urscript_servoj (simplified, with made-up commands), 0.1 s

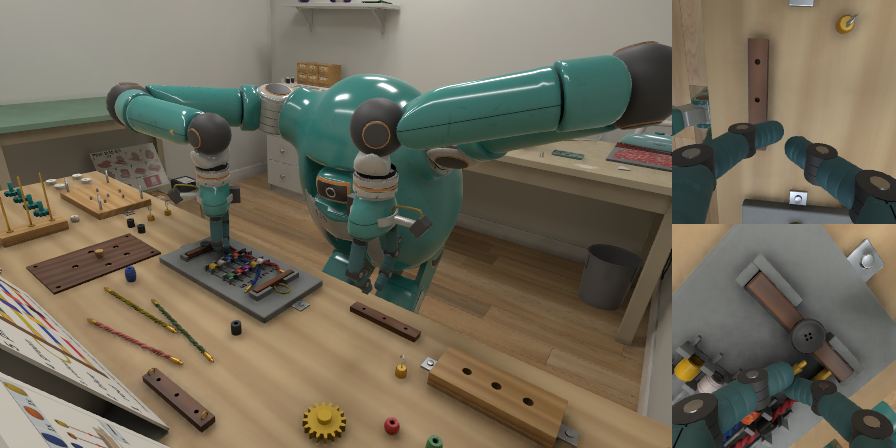R joints 111 58 -73 124 96 -93 -138, 389 -107 31, -6 -8 -99, -65 -75 10, 39, tips 0 -2 142, 12 102 130, -12 6 144. L joints 150 90 -114 131 -68 77 62, 381 243 93, -7 0 -100, 100 0 -7, 48, tips 0 9 145, 12 -9 146, -12 -103 128. Torso joints 355. Base. Camera 851 517 434, -73 -54 -42, -60 80 4
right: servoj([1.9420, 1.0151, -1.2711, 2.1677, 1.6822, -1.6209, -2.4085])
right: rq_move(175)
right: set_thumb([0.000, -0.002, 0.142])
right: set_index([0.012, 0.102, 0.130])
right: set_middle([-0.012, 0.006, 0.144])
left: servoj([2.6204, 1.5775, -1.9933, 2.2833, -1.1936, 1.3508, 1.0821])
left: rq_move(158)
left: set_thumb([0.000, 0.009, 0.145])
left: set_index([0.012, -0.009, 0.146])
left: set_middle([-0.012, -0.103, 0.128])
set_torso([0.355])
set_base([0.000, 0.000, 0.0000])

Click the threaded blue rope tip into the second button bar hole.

right: servoj([1.9284, 1.0388, -1.2598, 2.1785, 1.6844, -1.6099, -2.4634])
right: rq_move(205)
right: set_thumb([0.000, 0.015, 0.129])
right: set_index([0.012, 0.104, 0.128])
right: set_middle([-0.012, -0.013, 0.133])
left: servoj([2.6207, 1.5767, -1.9931, 2.2836, -1.1934, 1.3508, 1.0830])
left: rq_move(157)
left: set_index([0.012, -0.008, 0.146])
set_base([0.000, 0.000, 0.0001])
